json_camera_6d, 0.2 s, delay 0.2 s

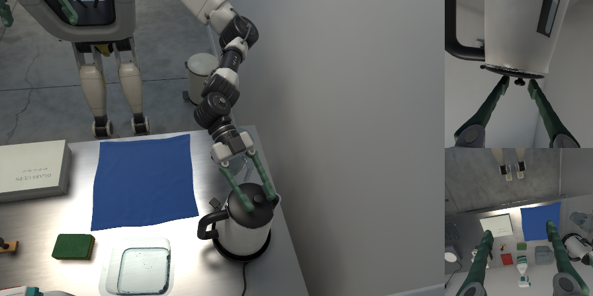R -417 -298 637, -7 56 82, 98 -11 16, 124. L 87 121 654, 45 87 -21, 87 -37 33, 45. Camera 1746, 7 -56 -82
{"right": {"position": [-0.417, -0.298, 0.637], "rotation": [-0.177, -0.821, 0.543, 0.982, -0.107, 0.158], "gripper": 0.124}, "left": {"position": [0.087, 0.121, 0.654], "rotation": [-0.207, 0.332, 0.920, 0.867, -0.373, 0.330], "gripper": 0.045}}

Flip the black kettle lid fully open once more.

{"right": {"position": [-0.418, -0.298, 0.637], "rotation": [-0.177, -0.821, 0.543, 0.982, -0.107, 0.158], "gripper": 0.124}, "left": {"position": [0.087, 0.121, 0.654], "rotation": [-0.206, 0.331, 0.921, 0.868, -0.372, 0.329], "gripper": 0.007}}
